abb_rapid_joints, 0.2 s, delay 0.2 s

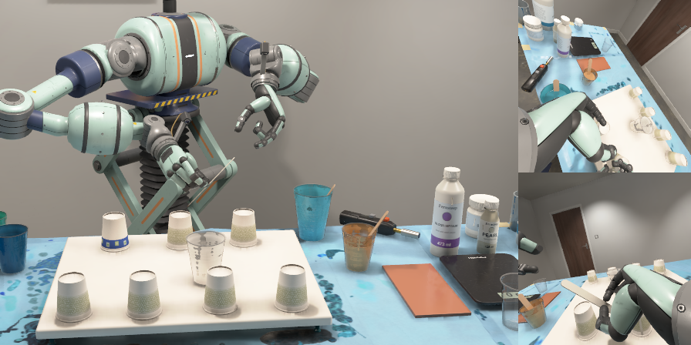R joints 16 78 -39 137 -6 -71 143, 507 -356 911, 73 26 -63, 50 -83 25, 3, tips 18 33 107, 19 58 109, 6 44 65, -10 42 58. L joints 76 -8 -64 76 52 -73 124, 558 -275 1022, -10 -86 -50, -79 -23 56, 25, tips 15 -19 124, 15 -74 126, 6 -43 75, -10 -40 66. Torso joints 341. Camera 1502 -1461 1418, -58 75 -30, 79 62 1
T_ROB_R: MoveAbsJ [15.7,78.4,-39.2,137.1,-5.9,-71.1,142.8], vmax, fine, tool0;
T_ROB_R: g_MoveTo 2.9;
T_ROB_R: Set_thumb [17.6,33.2,106.7];
T_ROB_R: Set_index [18.7,57.6,108.7];
T_ROB_R: Set_middle [6.4,44.5,64.7];
T_ROB_R: Set_ring [-10.2,41.9,57.8];
T_ROB_L: MoveAbsJ [76.4,-7.7,-64.0,75.9,52.4,-72.6,123.8], vmax, fine, tool0;
T_ROB_L: g_MoveTo 24.6;
T_ROB_L: Set_thumb [15.1,-19.1,124.4];
T_ROB_L: Set_index [15.1,-74.0,125.6];
T_ROB_L: Set_middle [6.1,-43.5,74.5];
T_ROB_L: Set_ring [-10.1,-40.2,66.3];
Set_torso [340.8];

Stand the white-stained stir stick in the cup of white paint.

T_ROB_R: MoveAbsJ [16.0,71.4,-39.7,138.5,-11.0,-77.6,142.3], vmax, fine, tool0;
T_ROB_R: g_MoveTo 0.5;
T_ROB_R: Set_thumb [18.5,37.2,104.7];
T_ROB_R: Set_index [19.6,51.6,104.7];
T_ROB_R: Set_middle [6.4,44.6,64.7];
T_ROB_R: Set_ring [-10.2,42.9,56.8];
T_ROB_L: MoveAbsJ [76.4,-7.8,-63.8,75.8,52.5,-72.7,123.7], vmax, fine, tool0;
T_ROB_L: Set_thumb [15.3,-18.9,124.7];
T_ROB_L: Set_index [14.6,-74.5,125.8];
T_ROB_L: Set_middle [6.0,-44.3,74.2];
T_ROB_L: Set_ring [-10.1,-40.0,66.7];
